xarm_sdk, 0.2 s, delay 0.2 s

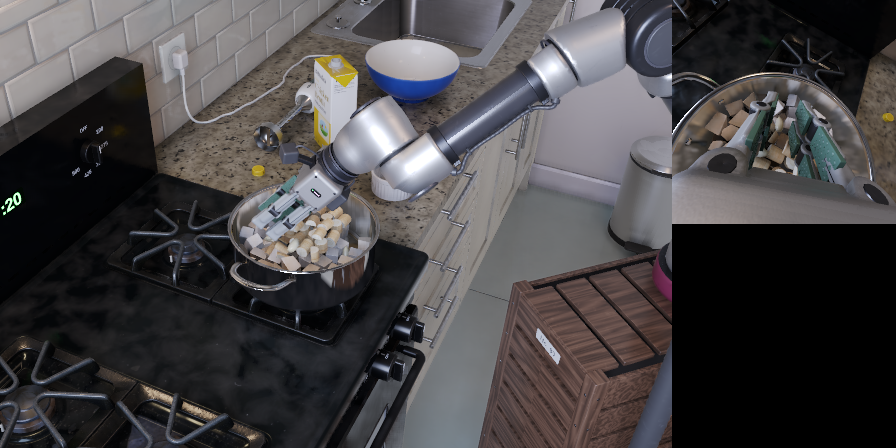R 462 677 131, 34 57 -75, 85 -52 -1, 26. Camera -499 938 879, 74 -28 -61, -34 -94 2
arm.set_servo_cartesian([461.6, 677.3, 130.7, -179.5, -41.6, 58.0])
arm.set_gripper_position(197)

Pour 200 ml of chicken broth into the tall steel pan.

arm.set_servo_cartesian([461.5, 676.8, 140.2, -179.5, -41.7, 58.0])
arm.set_gripper_position(244)
